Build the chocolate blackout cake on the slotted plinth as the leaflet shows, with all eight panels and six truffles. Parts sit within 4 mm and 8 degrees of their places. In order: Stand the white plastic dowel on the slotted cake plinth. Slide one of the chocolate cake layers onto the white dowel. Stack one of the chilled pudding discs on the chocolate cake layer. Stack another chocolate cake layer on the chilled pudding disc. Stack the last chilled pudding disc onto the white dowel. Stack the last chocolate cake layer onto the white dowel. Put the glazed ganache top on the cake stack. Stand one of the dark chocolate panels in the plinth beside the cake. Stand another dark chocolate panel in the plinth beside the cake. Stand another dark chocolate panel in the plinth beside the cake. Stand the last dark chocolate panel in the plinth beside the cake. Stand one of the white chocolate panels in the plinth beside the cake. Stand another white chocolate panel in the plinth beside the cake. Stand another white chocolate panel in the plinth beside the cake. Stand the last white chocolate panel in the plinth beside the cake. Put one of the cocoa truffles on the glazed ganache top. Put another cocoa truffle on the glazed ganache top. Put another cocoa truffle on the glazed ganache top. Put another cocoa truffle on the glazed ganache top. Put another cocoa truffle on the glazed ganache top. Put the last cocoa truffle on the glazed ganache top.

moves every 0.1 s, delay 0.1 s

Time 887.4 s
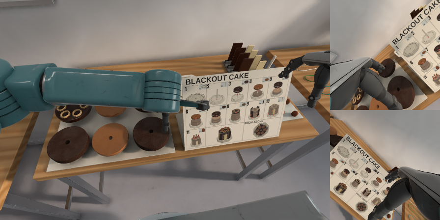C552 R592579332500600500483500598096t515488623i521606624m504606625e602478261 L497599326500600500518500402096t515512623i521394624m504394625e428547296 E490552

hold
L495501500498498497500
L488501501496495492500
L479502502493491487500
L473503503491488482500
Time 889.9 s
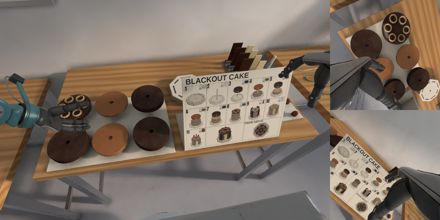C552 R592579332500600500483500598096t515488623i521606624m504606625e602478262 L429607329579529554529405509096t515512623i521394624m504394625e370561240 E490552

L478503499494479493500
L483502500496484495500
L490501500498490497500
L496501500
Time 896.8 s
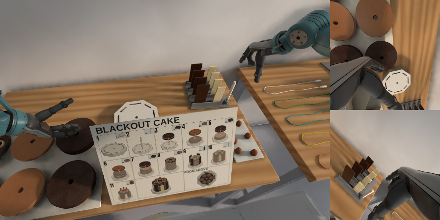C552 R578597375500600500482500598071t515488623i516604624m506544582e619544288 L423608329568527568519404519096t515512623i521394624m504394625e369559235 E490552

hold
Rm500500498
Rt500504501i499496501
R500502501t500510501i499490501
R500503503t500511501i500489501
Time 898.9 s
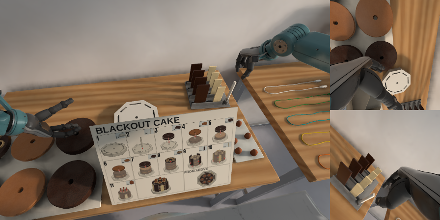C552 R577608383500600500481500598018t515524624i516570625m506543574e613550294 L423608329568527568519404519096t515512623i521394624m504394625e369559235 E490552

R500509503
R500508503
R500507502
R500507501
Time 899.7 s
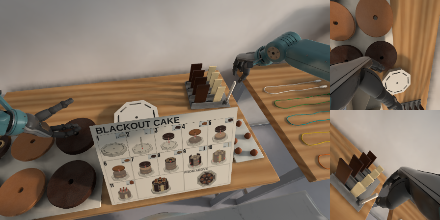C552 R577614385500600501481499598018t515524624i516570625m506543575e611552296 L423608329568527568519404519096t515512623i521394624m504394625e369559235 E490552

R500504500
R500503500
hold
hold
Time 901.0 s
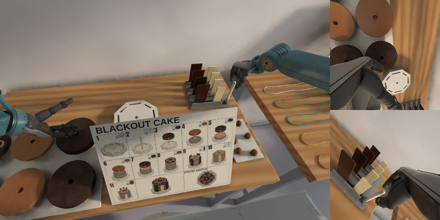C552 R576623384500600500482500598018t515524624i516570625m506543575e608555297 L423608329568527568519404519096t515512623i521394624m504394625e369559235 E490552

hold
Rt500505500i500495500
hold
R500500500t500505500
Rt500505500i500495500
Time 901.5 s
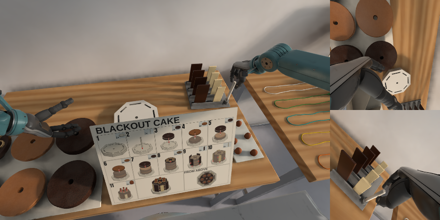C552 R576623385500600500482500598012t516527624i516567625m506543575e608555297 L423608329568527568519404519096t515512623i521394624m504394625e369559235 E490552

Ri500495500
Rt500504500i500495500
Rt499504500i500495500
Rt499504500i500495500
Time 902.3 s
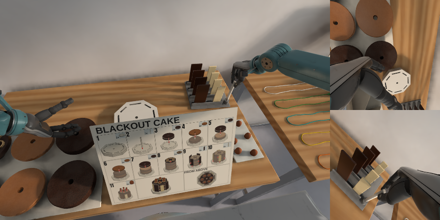C552 R576623385500600500482500598001t515535625i516558627m506543575e609555297 L423608329568527568519404519096t515512623i521394624m504394625e369559235 E490552

Rt502511496i502489495
Rt501511496m500500497
Rt501512496i502489496m500500497
Rm500500497
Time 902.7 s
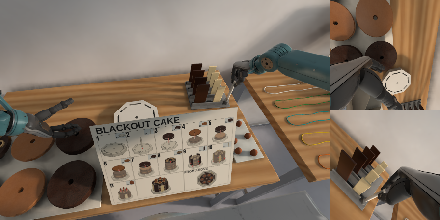C552 R576623384500600500482500598000t515535624i516557625m506544571e609555297 L423608329568527568519404519096t515512623i521394624m504394625e369559235 E490552

Rm500500497
hold
Rt501511497m500500497
R500494500
R501483501
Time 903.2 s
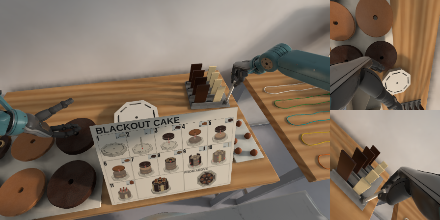C552 R576623384500600500482500598000t515535624i516557625m506544567e609555297 L423608329568527568519404519096t515512623i521394624m504394625e369559235 E490552

R500475500m500500497
R498474497
R494480491500499500500
R489489482500498500500m500501498
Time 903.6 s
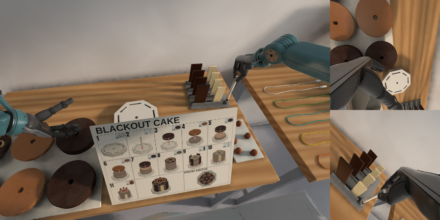C552 R576613384500600500482500598000t515535624i516557625m506544564e612551295 L423608329568527568519404519096t515512623i521394624m504394625e369559235 E490552

R482496471500497500500
R476498460499497500500
R471499454499496500500
R469499453500496500500
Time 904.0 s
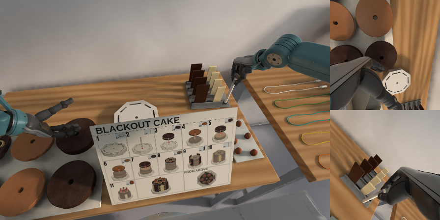C552 R567611370500600500478500598001t515535624i516557625m506545563e617550289 L423608329568527568519404519096t515512623i521394624m504394625e369559235 E490552

R467499454500496500500
R463498456499496500500
R458498461499495501500e496502505
R454498467500495501500e489505513
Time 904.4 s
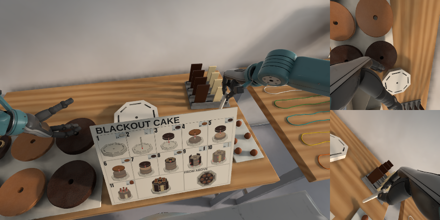C552 R553611351500600500472500596001t515536624i516557625m506545563e619550287 L423608329568527568519404519096t515512623i521394624m504394625e369559235 E490552

R450498473500495500500e482510520
R447499478499496500500e473513527
R445499484499496500500
R444498488499496500500
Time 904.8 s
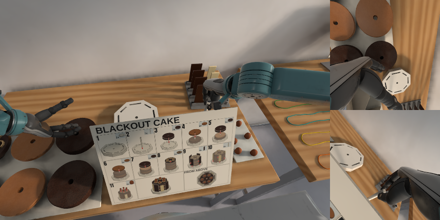C552 R531610340500600500466500594001t515536624i516557625m506545563e608555297 L423608329568527568519404519096t515512623i521394624m504394625e369559235 E490552

R443497494500495500500
R443498500500495500500
R443498506500495500500e450505525
R444498513501496500500e449501522
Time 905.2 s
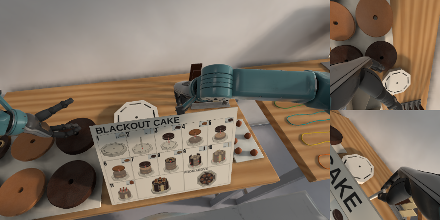C552 R507609338500600500459500591001t515536624i516557625m506545563e588560309 L423608329568527568519404519096t515512623i521394624m504394625e369559235 E490552

R447499520501496501500e450500517
R449499525500496501500
R451498527500496501500
R452498527501496501500
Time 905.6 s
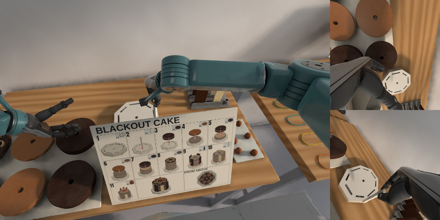C552 R482608348500600500453501589001t515536624i516557625m506545563e566559315 L423608329568527568519404519096t515512623i521394624m504394625e369559235 E490552

R459501525501496501500
R469505519501497500500
R480511513501498500500
R489517508
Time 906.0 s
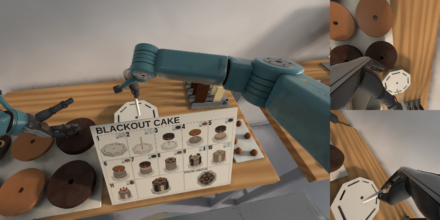C552 R468610356501600500450500586001t515536624i516557625m506545563e551559315 L423608329568527568519404519096t515512623i521394624m504394625e369559235 E490552

R496517504
hold
hold
hold
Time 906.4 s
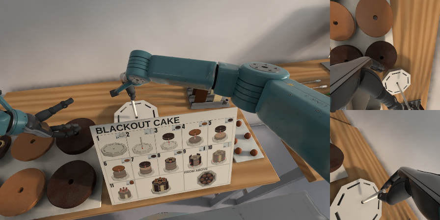C552 R467615357500600500449500586001t515536624i516557625m506545563e549561314 L423608329568527568519404519096t515512623i521394624m504394625e369559235 E490552

R500501500
R500504500
R500505500
R501505500
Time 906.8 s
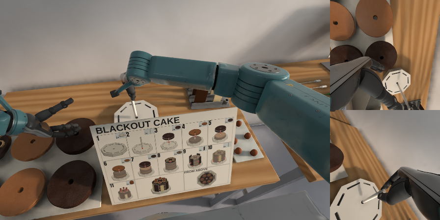C552 R467616357500600501449500586001t515536624i516557625m506545563e549562314 L423608329568527568519404519096t515512623i521394624m504394625e369559235 E490552

R501505500
R500506500
R500506500t502512496
R500505500e500499500
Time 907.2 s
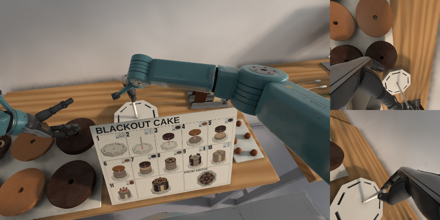C552 R467618357500600501449500586001t515536624i516557625m506545563e549563313 L423608329568527568519404519096t515512623i521394624m504394625e369559235 E490552

R500505500
R500505500
R500506500
R500505500
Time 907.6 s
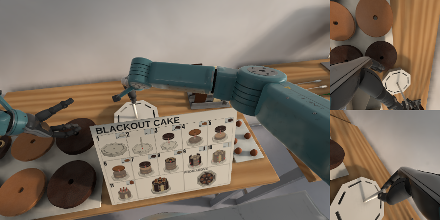C552 R467620357500600501449500586000t516536624i516557625m506545563e549564313 L423608329568527568519404519096t515512623i521394624m504394625e369559235 E490552

R500505500
R500505500
R500504500
hold
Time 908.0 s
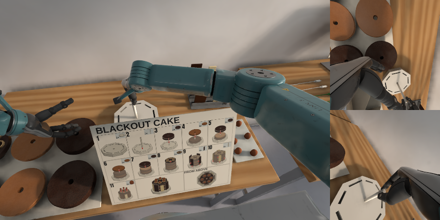C552 R467622357500600501449500586000t516536624i516557625m506545563e549565313 L423608329568527568519404519096t515512623i521394624m504394625e369559235 E490552

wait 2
Rt501506498i501494498
Rt500501500i500499500
Rt500499500i500501500
Rt500498500i500502500
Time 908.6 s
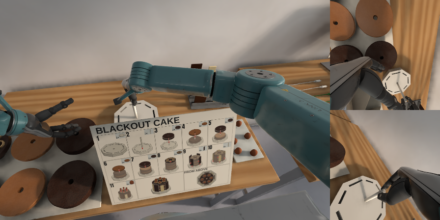C552 R467623357500600501449500586002t515534625i516559626m506545563e549565313 L423608329568527568519404519096t515512623i521394624m504394625e369559235 E490552

Rt500498500i500502500
Rt500497500i499503500
Rt500492500i499508500m500499504
Rt500492500i499509500
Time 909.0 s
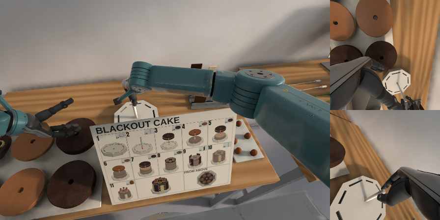C552 R467623357500600501449500586008t515531625i516562626m506545563e549565313 L423608329568527568519404519096t515512623i521394624m504394625e369559235 E490552

Rm500499508
Rm500500505
Rm500500503
Rm500500502
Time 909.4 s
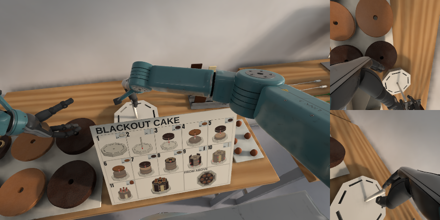C552 R467623357500600501449500586017t515525624i515570626m507544570e549565313 L423608329568527568519404519096t515512623i521394624m504394625e369559235 E490552

Rm500500502
hold
Rm500500502
Rm500500502
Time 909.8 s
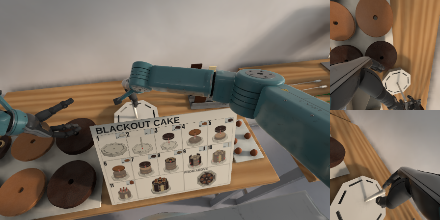C552 R467623357500600501449500586017t515525625i515570626m507543573e549565313 L423608329568527568519404519096t515512623i521394624m504394625e369559235 E490552

hold
Rm500500502
hold
Le501505499
Le504513497
Le506520495
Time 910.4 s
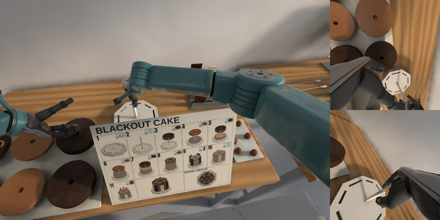C552 R467623357500600501449500586017t515525625i515570626m507543575e549565313 L423608329568527568519404519096t515512623i521394624m504394625e369561235 E490552

Le508523495
Le510525495
Le513527495
Le515529496
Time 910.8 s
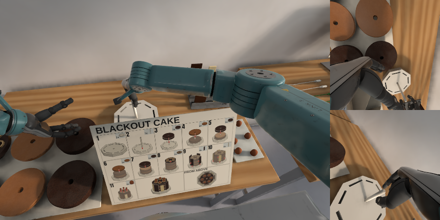C552 R467622357500600501449500586017t515525625i515570626m507543575e549565313 L423608329568527568519404519096t515512623i521394624m504394625e374572233 E490552

Le518531497
Le521532498
Le525532500
Le528532502
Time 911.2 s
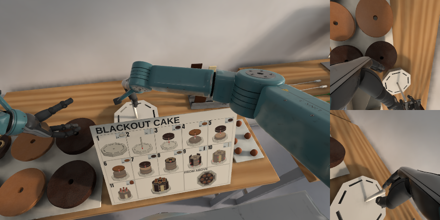C552 R467623357500600501449500586017t515525625i515570626m507543575e549565313 L423608329568527568519404519096t515512623i521394624m504394625e382585232 E490552

Le531532504
Le534530506
Le536527509
Le536523510
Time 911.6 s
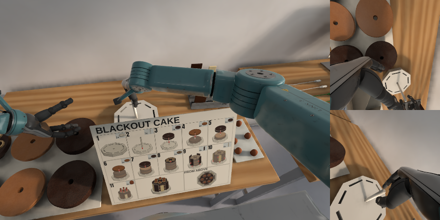C552 R467623357500600501449500586017t515525625i515570626m507543575e549565313 L423608329568527568519404519096t515512623i521394624m504394625e396597234 E490552

Le524514507
hold
hold
hold
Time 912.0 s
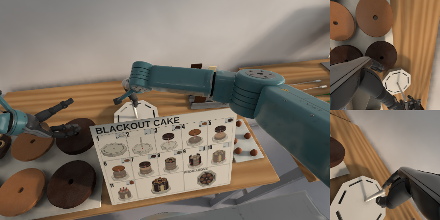C552 R467623357500600501449500586017t515525625i515570626m507543575e549565313 L423608329568527568519404519096t515512623i521394624m504394625e402601236 E490552

Lm500503500
Li498500500m500520498
Li496500500m500547483
Li495500500m502556459
Lm502541454
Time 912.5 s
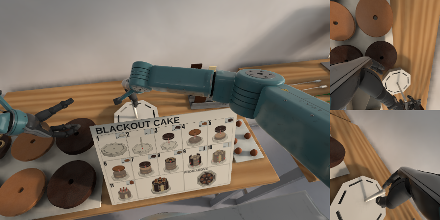C552 R467623357500600501449500586017t515525625i515570626m507543575e549565313 L423608329568527568519404519086t515512623i518395624m504428617e402601236 E490552

Li498500500m502517466
hold
Lm500501495
Lt500499500i499501500
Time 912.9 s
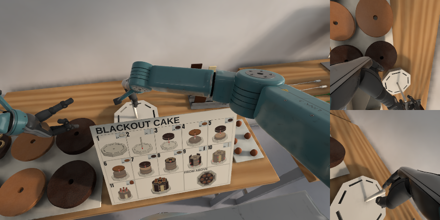C552 R467623357500600501449500586017t515525625i515570626m507543575e549565313 L423608329568527568519404519071t515512623i516395624m506456575e402601236 E490552

R500491500 L499502494t500494501i499507501
R500478500 L496505487500499500500t500488501i500511501
R500463500 L494509478500498500500t500485501i500514501
R500453500e505476508 L492512471500498500500t500487500i500513500
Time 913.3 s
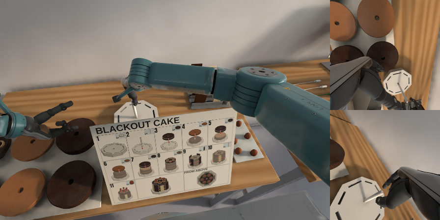C552 R467617357500600501449499586017t515525625i515570626m507543575e550561314 L422610325567527569519404519058t515504624i515404625m506457574e402602230 E490552

R500455500e505476507 L490513466500497500500t500488500i500513500
R500465500e502481505 L490514464500497500500t500487500i500512500
R500480500500500500500 L490515463500498500500t500491500
R500491500 L490515463500497500500t500491500i500508500m500500499
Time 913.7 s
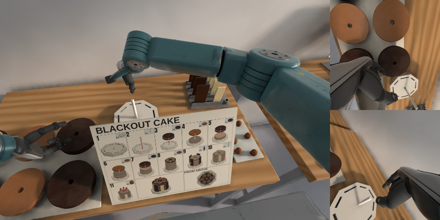C552 R467600358500600501449499586017t515525625i515570626m507543575e551553317 L418615311564527572518404520035t515488624i515420625m506457574e404603212 E490552

L490515463500497500500t499500500i500502500m500499500
L490515463500497500500t500498500i500504500
L489515463500497500500t500497500i500502500
L489516463
